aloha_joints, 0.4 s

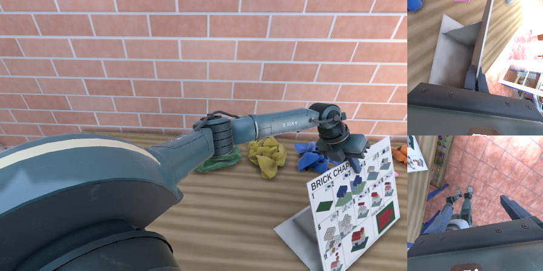R joints 130 68 -94 116 -60 113 -127, 330 -301 473, 0 0 -100, 0 -100 0, 110. L joints 70 28 -64 56 -94 58 20, 688 154 234, 42 -49 -76, -9 -86 50, 3. Torso joints 495. Base. Head 54 34. Camera 81 71 641, 49 67 -57, 81 -59 0
[1.228, 0.489, -1.122, 0.977, -1.633, 1.004, 0.343, 0.02, 2.269, 1.190, -1.633, 2.022, -1.054, 1.970, -2.210, 1.00, 0.495, 0.000, 0.000, 0.000, 0.940, 0.601]

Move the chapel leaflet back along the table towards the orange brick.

[1.237, 0.677, -1.086, 1.214, -1.580, 1.101, 0.367, 0.00, 2.270, 1.188, -1.632, 2.023, -1.053, 1.970, -2.207, 1.00, 0.495, 0.000, 0.000, 0.000, 0.939, 0.601]
